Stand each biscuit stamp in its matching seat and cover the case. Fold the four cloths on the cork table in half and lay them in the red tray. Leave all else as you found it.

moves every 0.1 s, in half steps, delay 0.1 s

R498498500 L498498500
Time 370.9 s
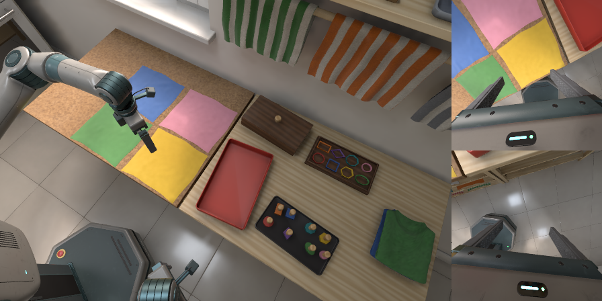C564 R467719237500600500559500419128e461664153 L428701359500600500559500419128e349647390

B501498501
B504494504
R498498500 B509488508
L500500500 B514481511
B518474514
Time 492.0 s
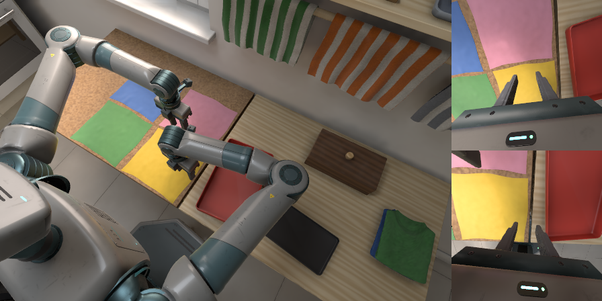C564 R462728334500600500580500440049e542661302 L455722379500600500584500445050e376644408

R384504500500494502500 L477542486
R382506498500494502500 L481544489500498500500
R384506498500492502500 L483546491
R386510498502494500500 L486546493500498500500
R398530499502494500500 L490548493
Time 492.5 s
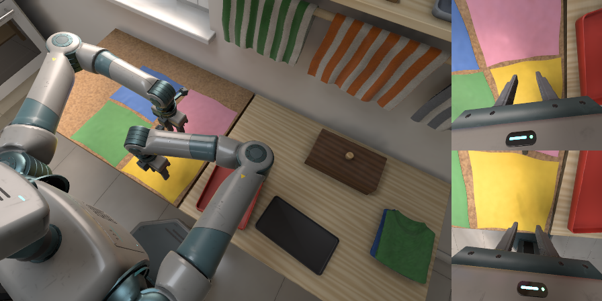C564 R437730335500600499583499444049e522663317 L451732377500600500584500446050e373650408

R414550498 L496546494
R446556498 L498538496
R474548498 L500526496
R492530497
hold
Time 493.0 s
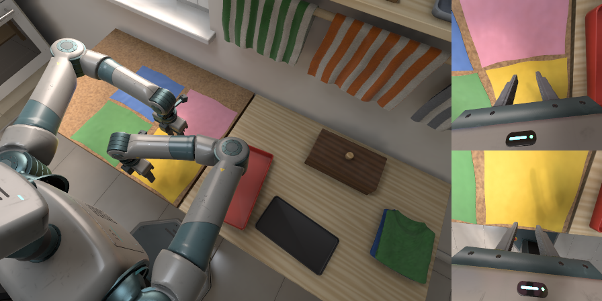C564 R423739335501600500584499446049e506669323 L450740377500600500584500447050e373655408

hold
L500498498
hold
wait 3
R504498496 L500496496
L500496494
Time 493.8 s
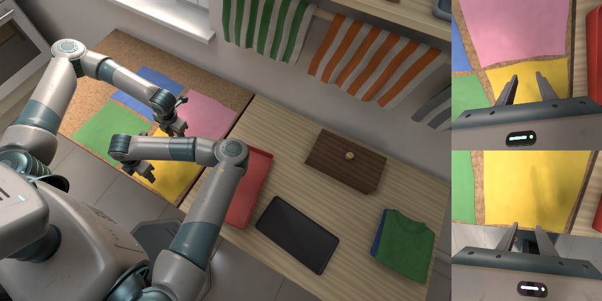C564 R423741335500600500584500446049e506671323 L450741377500600500585500447050e373656408

hold
R500500498
hold
hold
R500504498 L500504500
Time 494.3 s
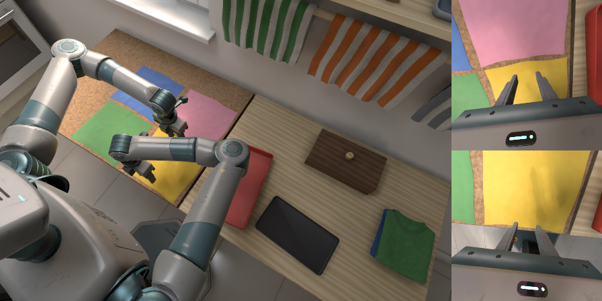C564 R423741335500600500584500446049e507671323 L450740376500600500584500447050e373656408

R500510500500498500500 L500510500
R500522502 L500522500
R498530504 L500530502
R498536502 L498536502
R498538502 L498538504502498500500e504518498
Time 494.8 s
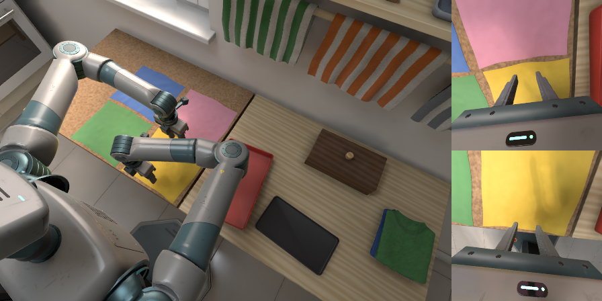C564 R423745335500600500585500447049e506673323 L450745377500600500584500447050e373658408

R500538502 L498538502
R500536502502498502500 L500536502
R500530500 L500530500
R500520498 L500520498
R500510498500500500500 L500510498
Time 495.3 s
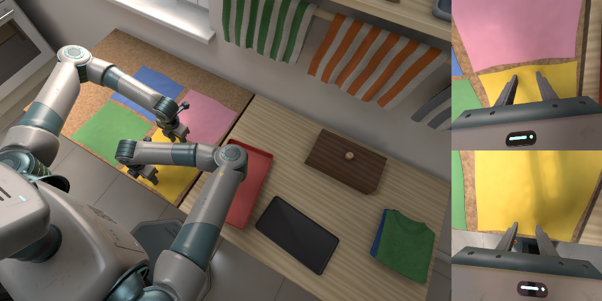C564 R423753336500600500585500447049e506677322 L450752378500600500585500447050e374662408

hold
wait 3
R500500498 L500500498
R498502498 L500502498
R498504498 L500504498
R500506498 L500504496
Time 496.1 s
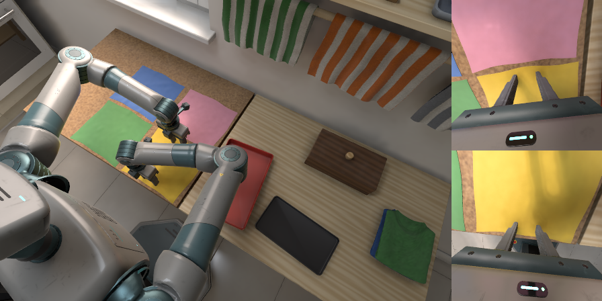C564 R423754336500600500585500447049e506678321 L450754378500600500585500447050e374663407

L500506496
R500506498
R500504498
hold
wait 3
R500502498500500500495 L500504496500500502494
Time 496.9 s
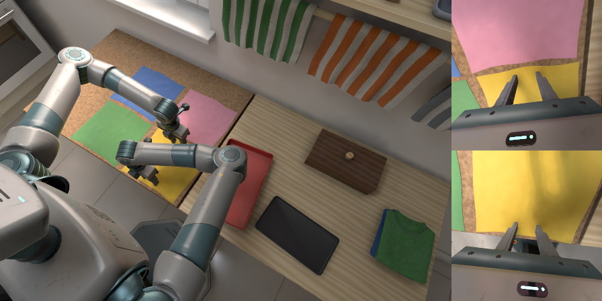C564 R423754336500600500585500447049e506679321 L450754378500600501585500447050e374663407

hold
L498502498
hold
R500504496502500500494 L498504498500500500495
hold
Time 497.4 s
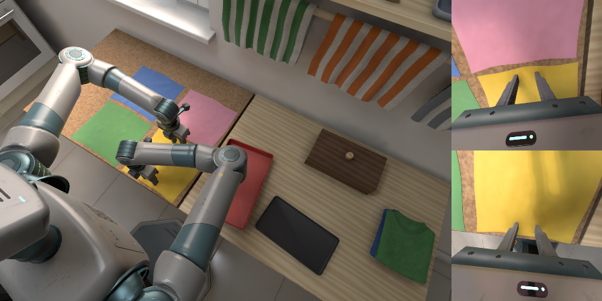C564 R423754336500600499585500447045e506679321 L450754378500600501585500447044e374663407

hold
R500502498 L498504498500500502500
R500502498500500500495 L498504498500500502494
R500504498
hold
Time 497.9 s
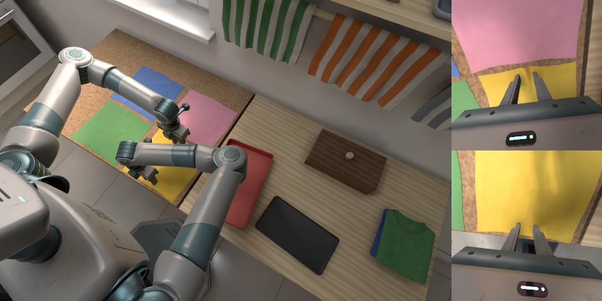C564 R423754336500600500585500448035e506679321 L450754378500600501585500447035e374663407

hold
R500504498500500500494 L498504498500500502494
R500502498
hold
R500504498
R500504498500500500495 L498504498500500500495
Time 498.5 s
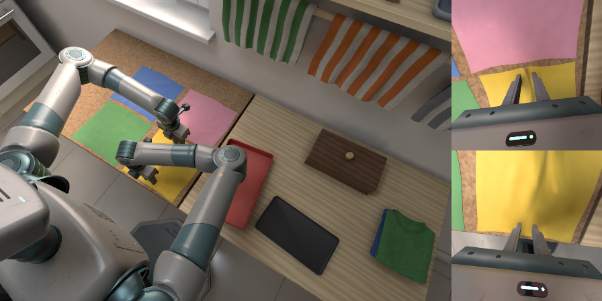C564 R423754336500600500585500448029e506679321 L450754378500600501585500447029e374663407

hold
hold
hold
R502502496502500500494 L498506498500500502494
hold
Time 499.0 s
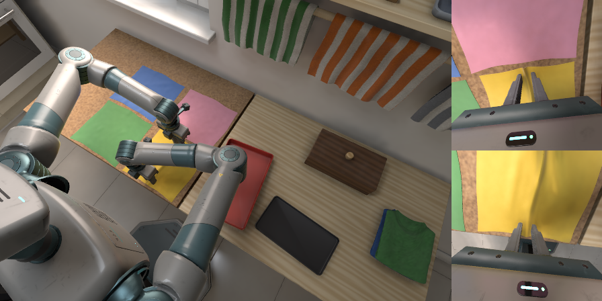C564 R423754336500600500585500448025e506679322 L450754378501600501585500447025e374663407

R502504496 L498504498
hold
R500504498500500500495 L498504498500500500494
hold
hold
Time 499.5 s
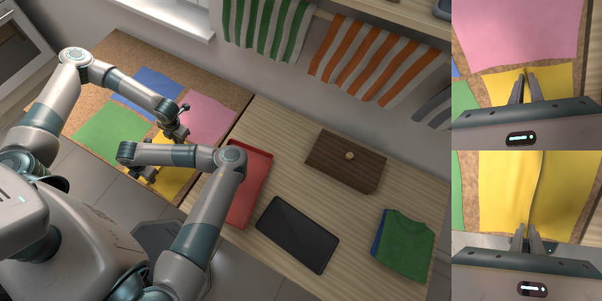C564 R423754336500600500585500448015e506678321 L450754378500600501585500447015e374663407

R500502498 L498504498500500502500
R500502498500500500495 L498506498500500502495
hold
R500504498 L498504498
hold
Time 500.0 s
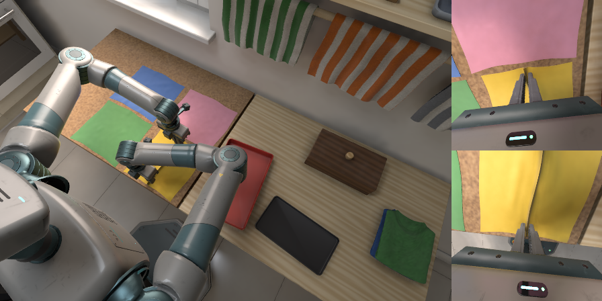C564 R423754336500600500585500448010e506678321 L450754378500600501585500447010e374663407

R500504498500500500497 L498504498500500500497
R500502498
L498504498500500500504
hold
R500504498500500500495 L498504498500500502495
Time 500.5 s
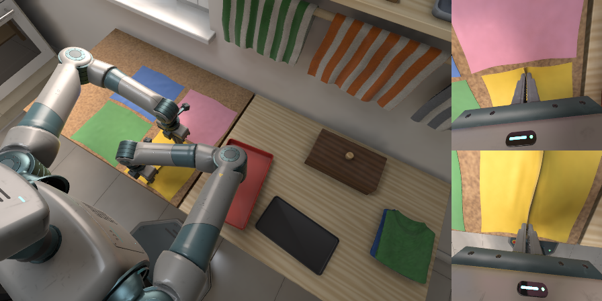C564 R423754336500600500585500448005e506678321 L450754378500600501585500447005e374663407

hold
hold
hold
R500502498
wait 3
R500496498 L498496498
R500486498 L498486498
R500470498 L500472498
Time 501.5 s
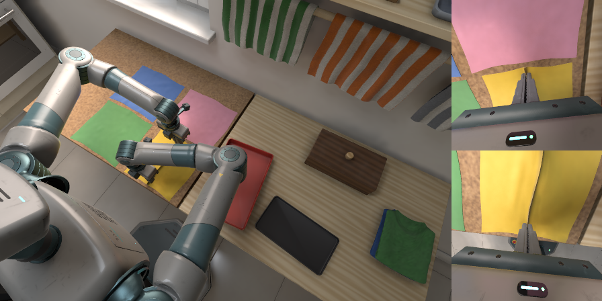C564 R423754336500600500585500448002e506678322 L450754378500600501585500447002e374663407

R500456496 L500456498
R500448496 L500448496
R500446496 L500444496
R500448498500502500500 L500446498
R500446500 L500446498
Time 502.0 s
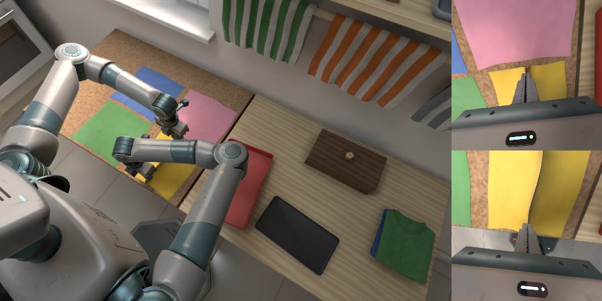C564 R423746336500600500585500448002e506673323 L449746378500600500585500447002e373659408

R500448498 L500446498
R500446498 L500446496
R500446496 L500446498500500500500e498464502
R500446496 L502446496e498466502
R500446498 L502446498
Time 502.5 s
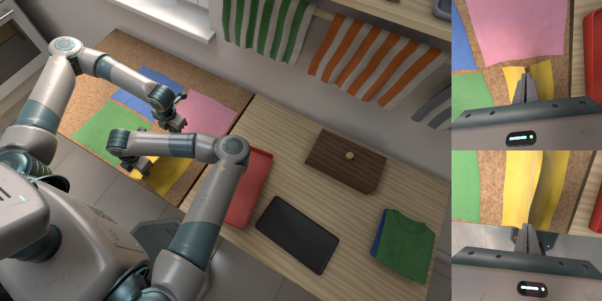C564 R423735336500600500585500447002e507667324 L449735378500600500585500447002e372653408

R500446498 L500446498
R500448498 L500446498
R500450496 L500448498
R500458496 L500458496
R500470496 L500470496
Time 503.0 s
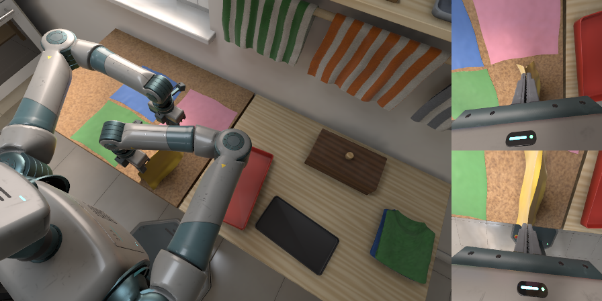C564 R423724336500600500585500447002e507660325 L450724378500600500585500447002e371646408

R500482498
L500492498
hold
hold
hold
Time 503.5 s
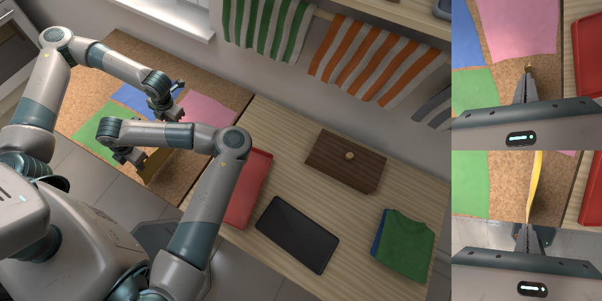C564 R423720336500600500585500447002e507657325 L450720378500600500585500447002e371644408

hold
hold
hold
hold
hold
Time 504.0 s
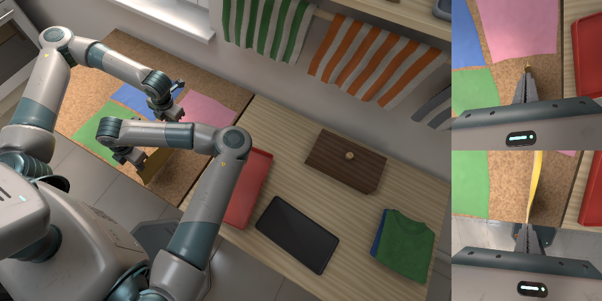C564 R423720336500600500585500447002e507657325 L450720378500600500585500447002e371644408

hold
hold
hold
hold
R510496495 L508494497500498500500
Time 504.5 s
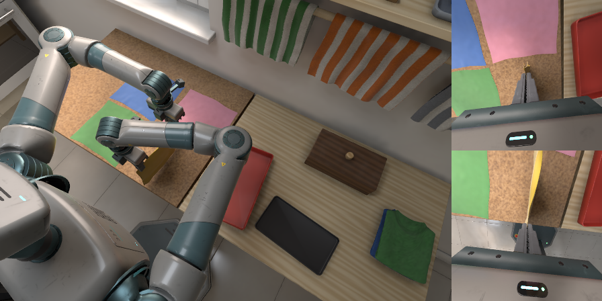C564 R423720336500600500585500447002e507657325 L450720378500600500585500447002e371644408

R521494491502498500500 L519492493
R537490489 L535488490500496500500
R551488486500496500500 L547486489500496500500
R559486484500494498500 L553482488500494500500
R563484482 L555482488500494500500
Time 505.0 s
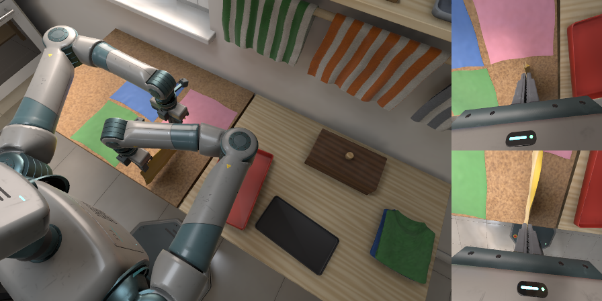C564 R428719335499600501585501448002e512656323 L454719377500600500586500449002e376644408

R561484482500494498500 L555482488500494498500
R561484482 L555482488500494498500e557486492
R561484482498494500500 L555482486500494498500
R561484482498494500500 L555482488502494500500
R561484482500494500500 L555484488502494500500
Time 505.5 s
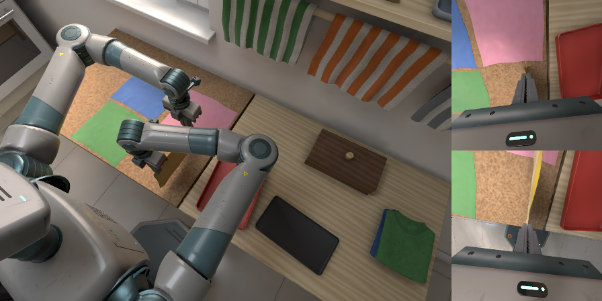C564 R441716332500600501587500451002e524654317 L466715375500600499588500453002e388641407

R561486484500494500500 L557482488502494500500
R563484482500494498500 L557482488500494498500
R563484482500494498500 L555482486500494498500
R561484482500494498500 L555484486500494498500
R561486482500494500500 L555484486500494500500
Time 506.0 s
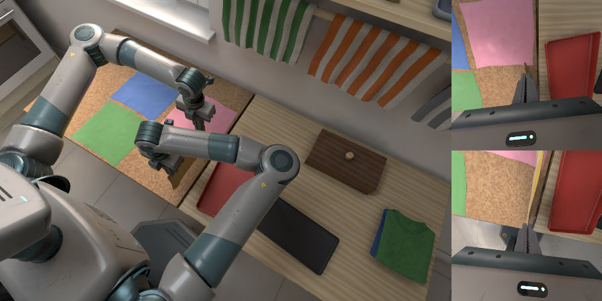C564 R455713329500600501590500455002e536652308 L478712373500600500590500456002e399639405

R561486482 L557486486500494500500
R562488480500496500500 L555488484
R562490478500496498500 L556494480
R560494476 L554498478502498498500
R560498474 L552502476e556496476
